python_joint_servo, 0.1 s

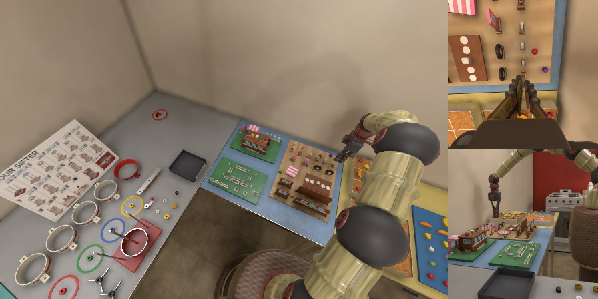R joints 23 48 16 63 0 52 -99, 717 -296 96, 0 0 -100, 97 -25 1, 5. Torso joints 273. Base. Camera 53 202 935, 57 12 -81, 21 -98 0
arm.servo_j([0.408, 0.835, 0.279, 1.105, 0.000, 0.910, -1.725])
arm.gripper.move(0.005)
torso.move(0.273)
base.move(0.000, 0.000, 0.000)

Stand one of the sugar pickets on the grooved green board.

arm.servo_j([0.375, 0.746, 0.297, 1.182, -0.001, 0.909, -1.691])
arm.gripper.move(0.002)
